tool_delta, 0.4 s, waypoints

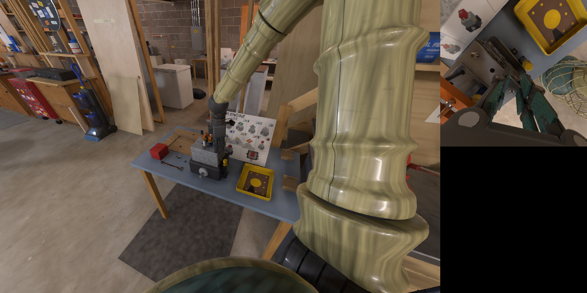R -8 464 587, 0 100 0, 17 0 -99, 22. Base. Head -32 38. Camera 683, 0 62 79, 100 0 0

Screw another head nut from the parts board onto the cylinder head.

R499493500501500447489 B500500500 E501500
